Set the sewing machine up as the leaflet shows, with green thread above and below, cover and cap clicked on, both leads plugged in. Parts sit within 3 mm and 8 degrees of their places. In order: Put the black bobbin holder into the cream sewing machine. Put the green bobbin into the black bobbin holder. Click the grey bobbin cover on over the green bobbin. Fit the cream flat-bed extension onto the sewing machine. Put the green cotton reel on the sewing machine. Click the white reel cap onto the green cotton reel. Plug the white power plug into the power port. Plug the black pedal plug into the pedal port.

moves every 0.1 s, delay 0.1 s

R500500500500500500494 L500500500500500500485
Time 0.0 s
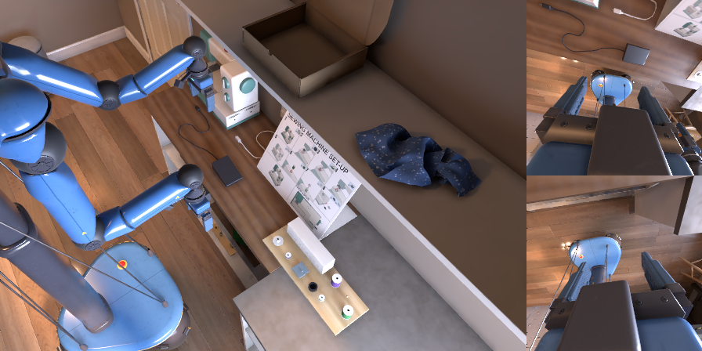C554 R447801421500600500562500421094e378757384 L445765522500600500562500421094e374731494

R503500507501501499500 L497504503
R509500519502502496484 L494511507500500500462
R515500531504503493500 L491518511
R519500541505505492488 L489523515500500500468
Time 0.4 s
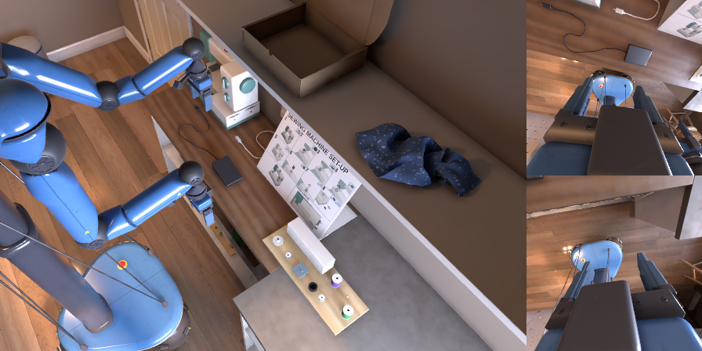C554 R450801427504600502560499420078e380757385 L443768524500600500562500421068e373732494

R522500547506505491500 L489522515
R523500548506505490490 L491517512
R523500548506506490500 L494511506
R523500547507506490490
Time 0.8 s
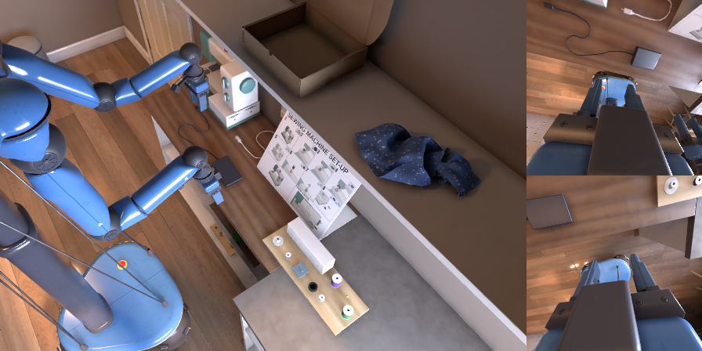C554 R458802445516598508554498416058e387757390 L439776529500600500562500421043e369735496

R524500547507505489500
R523499547506505489490 L500499500
R523499546506505490500
R522499545507505491495
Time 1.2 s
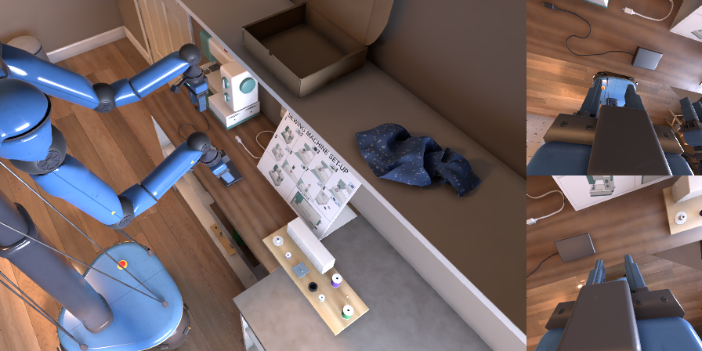C554 R468802466532593515547498412038e394755400 L439777530500600500562500421043e368735496

R519499540506505492500
R515499530504504493500
R509499517503502495500
R503499506
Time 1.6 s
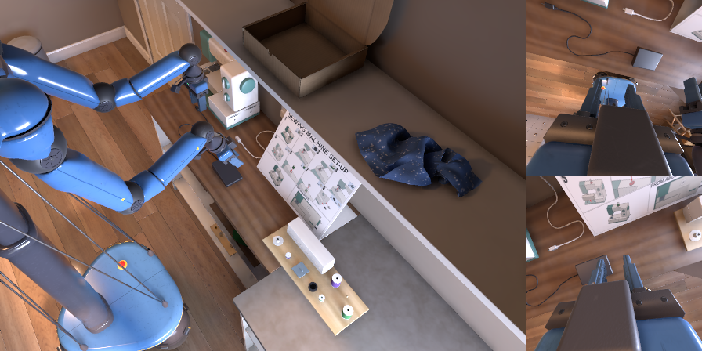C554 R477802484545587519540500408033e400752410 L439777530500600500562500421043e368735496

hold
hold
hold
B501498496
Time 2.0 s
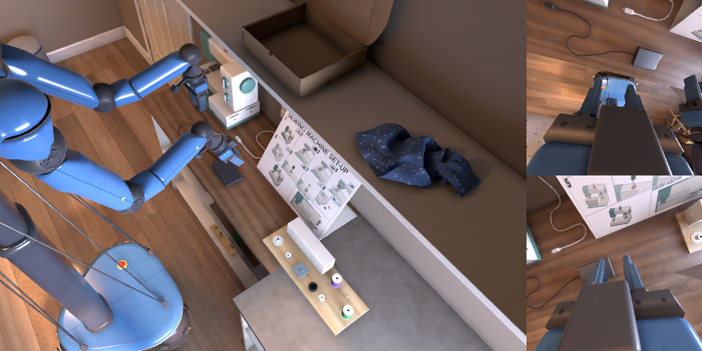C554 R477802485546586520540500408033e401752410 L439777530500600500562500421043e368735496

B505491486
B510482473
B515473460
B518466449
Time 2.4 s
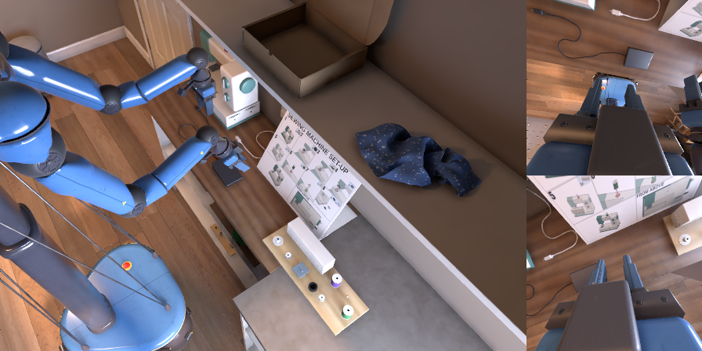C554 R485801475548586517534500406033e404752406 L449777522501600499557499418043e376735493

B521460440
B523455432
B524452428
B524452427
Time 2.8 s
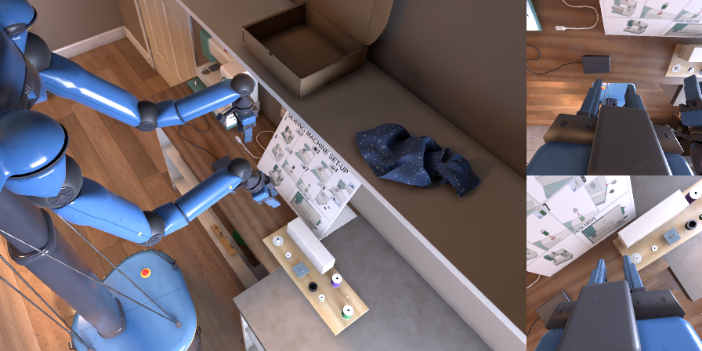C554 R514802434550587508515500401033e419752384 L488778487500600500540500408043e407735475

B524453428
B523455432
B520459439
B518466448
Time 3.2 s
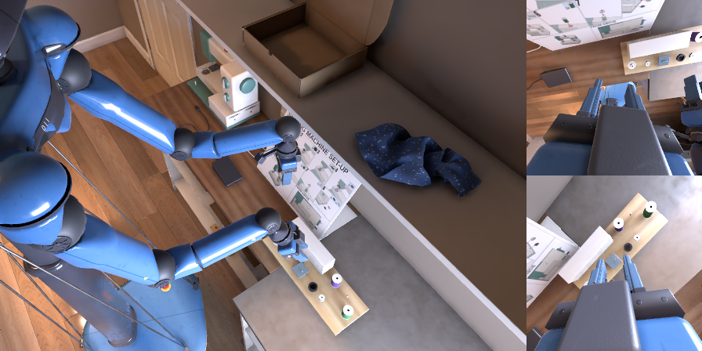C554 R532802389550587498496500400033e431752355 L517777447500600500522500402043e439735447

B515474458
B510481470
B505490484
hold
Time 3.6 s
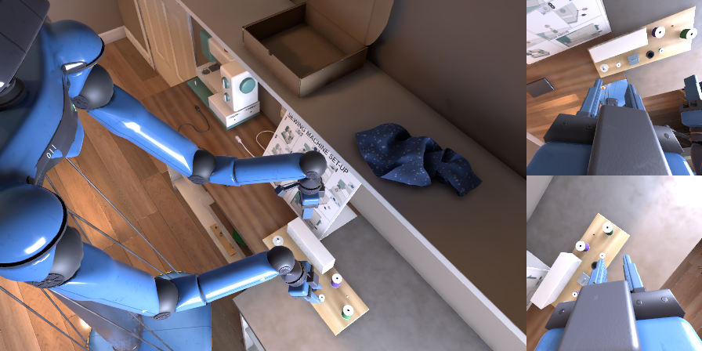C554 R540802355549587492483501402033e435752336 L533778414500600500508500400043e454735426

hold
hold
hold
hold
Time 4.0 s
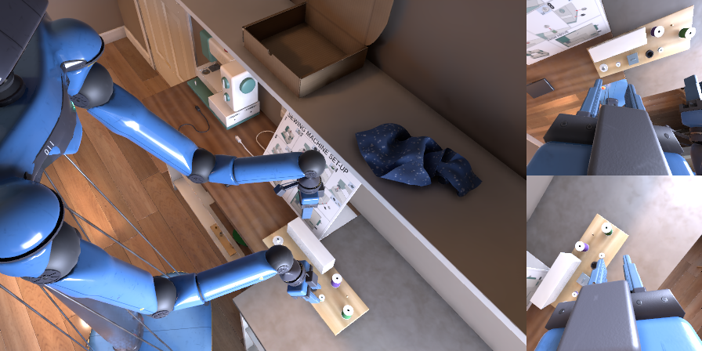C554 R540801356550586491482500402033e435752335 L532777415500600500508500400043e455735425

hold
hold
hold
hold
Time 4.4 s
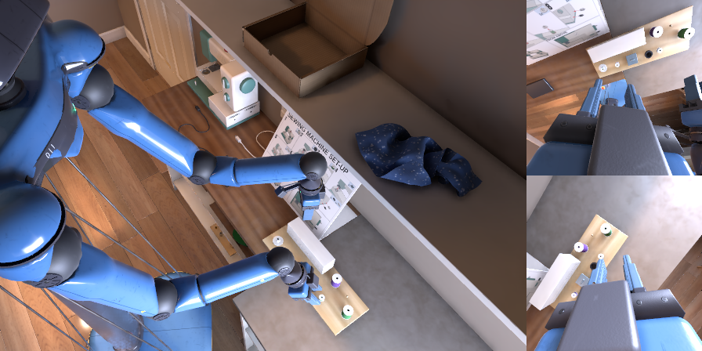C554 R540802355549586491482500402033e435752335 L533777414500600500508500400043e455735425

hold
R500504500e500504500 L500504500e500504500
R500511499e500511500 L500511499e500511500
R500518499e500518500 L500518499e500518500
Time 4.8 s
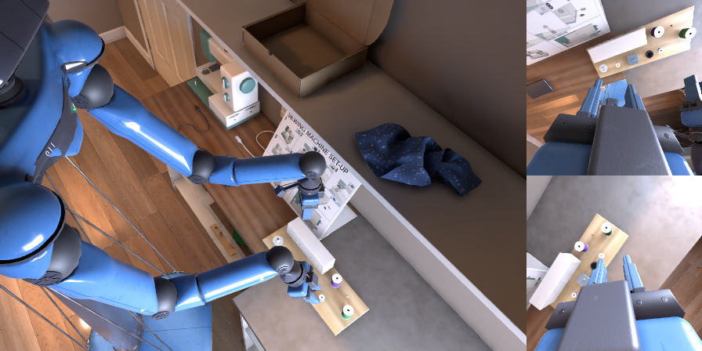C554 R540803356550586491482500402033e435752336 L533779415500600500508500400043e455736425

R500523500e500521500 L500523500e500521500
R500526500e500521500 L500526500e499522500
R500523500e500520500 L500522500e500521500
R499520500e500520500 L500520500e500520500
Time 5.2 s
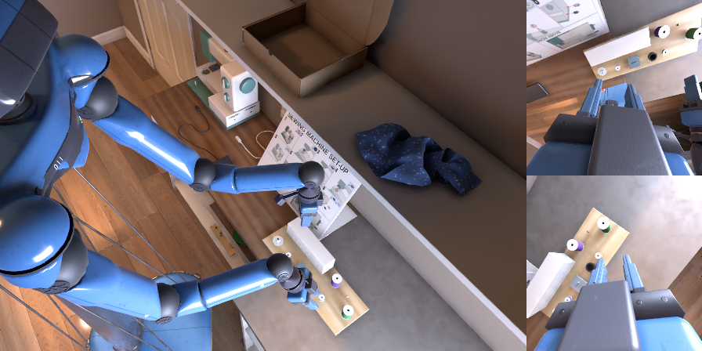C554 R540814355550586491482500402033e435761335 L533789414500600500508500400043e455744425

R499518500e500520500 L500518500e500520500
R500519500e500520500 L499519500e500520500
R500520500e500520500 L500519500e500520500
R500520500e500520500 L500520500e500520500
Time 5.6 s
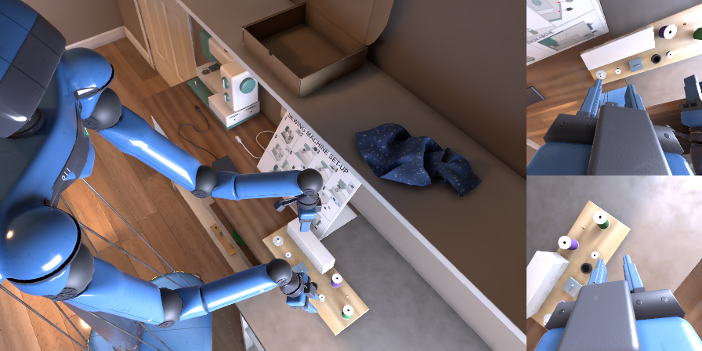C554 R540821355550586491482500402033e435770335 L533797414500600500508500400043e455753425

R500517500e500520500 L500517500e500520500
R500511500e500518500 L499511500e501518500
hold
L500500500
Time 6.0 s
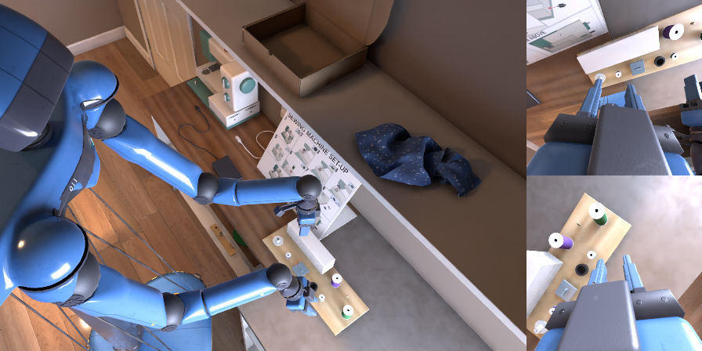C554 R540829355549586491482500402033e435779335 L533805414500600500508500400043e455762425

hold
hold
hold
R508505509
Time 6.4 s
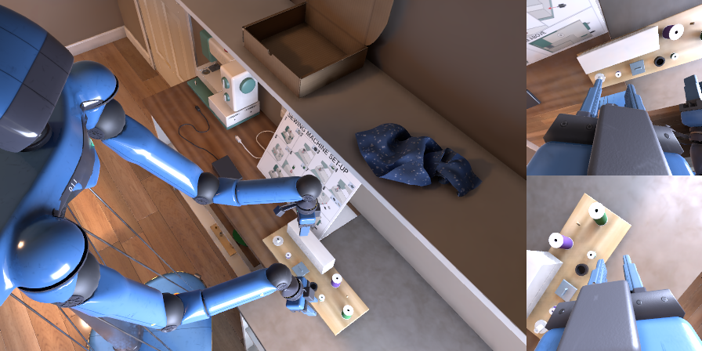C554 R540829355550586491482500402033e435779335 L533804414500600500508500400043e455762425

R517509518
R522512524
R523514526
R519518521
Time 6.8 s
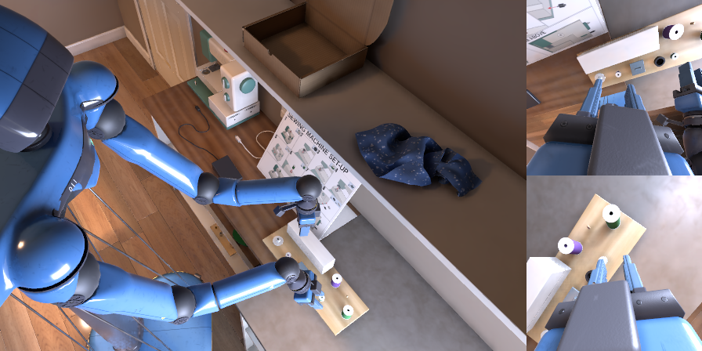C554 R548833363550586491482500402033e442775340 L533804414500600500508500400043e455762425

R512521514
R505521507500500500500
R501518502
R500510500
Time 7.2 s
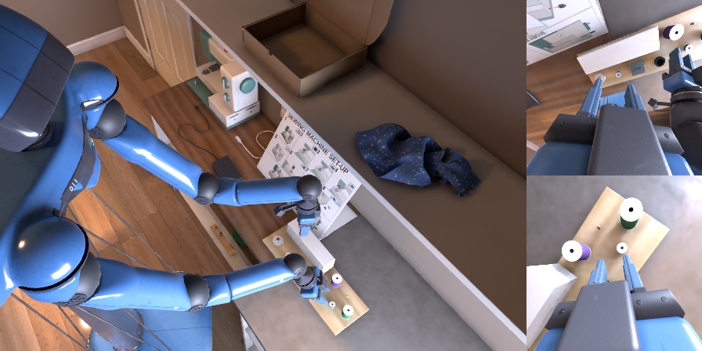C554 R552841369549586491482500402033e452769345 L533804414500600500508500400043e455762425

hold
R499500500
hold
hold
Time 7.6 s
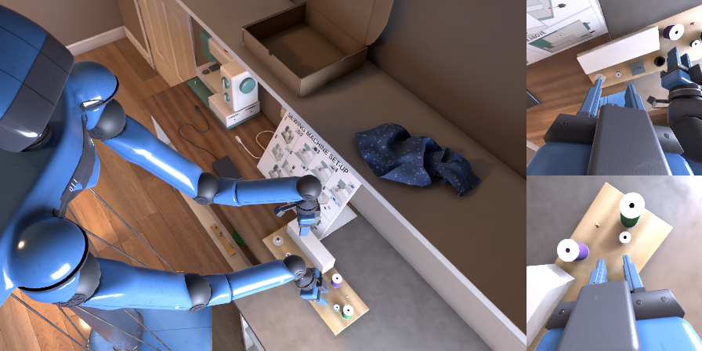C554 R552844369549586491482500402033e453768345 L533804414500600500508500400043e455762425

hold
R500492500
R500484500
R500479500
R500478500
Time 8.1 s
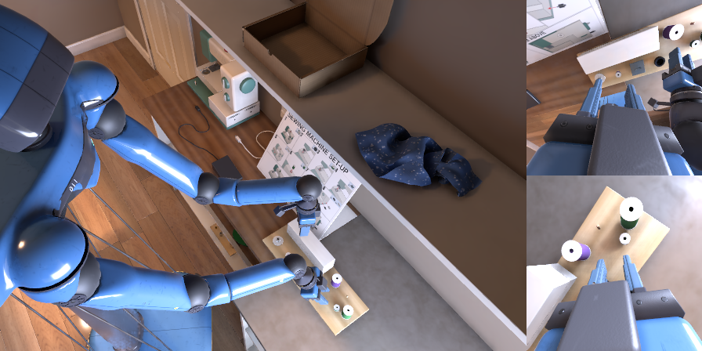C554 R552841369549586491482500402033e452769345 L533804414500600500508500400043e455762425

R500480500
R500485500
R500492500
R500497500
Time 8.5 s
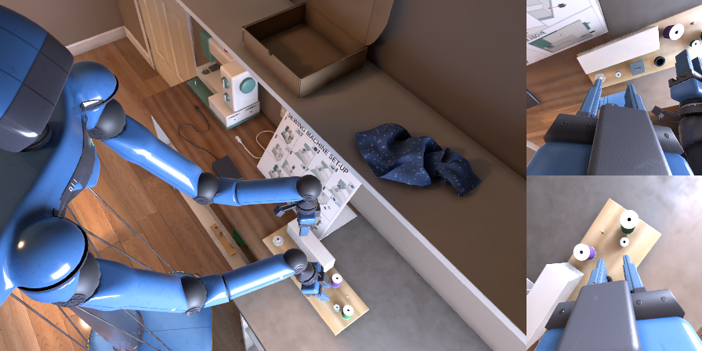C554 R552832369549586491482500402033e450770344 L533804414500600500508500400043e455762425

hold
hold
R507500494500501500500
R514499489500503500495
